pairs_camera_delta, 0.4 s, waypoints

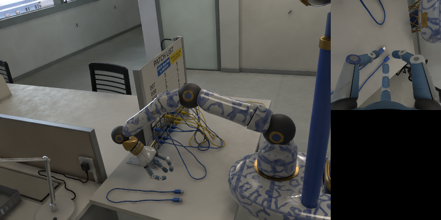R 4 262 1284, 74 64 22, 19 12 -97, 34, tips 0 -25 147, 21 12 146, -22 12 146. Base. Camera 938, -12 -87 -47

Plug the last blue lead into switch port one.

position x=+6 y=+45 z=+23 rotation rx=-1.6 ry=+4.4 rz=-8.6 grip=+1 thumb thumb_x=+0 thumb_y=+0 thumb_z=+0 index index_x=+0 index_y=+0 index_z=+0 middle middle_x=+0 middle_y=+0 middle_z=+0 | base forward=+0 left=+0 turn_left=+0.0
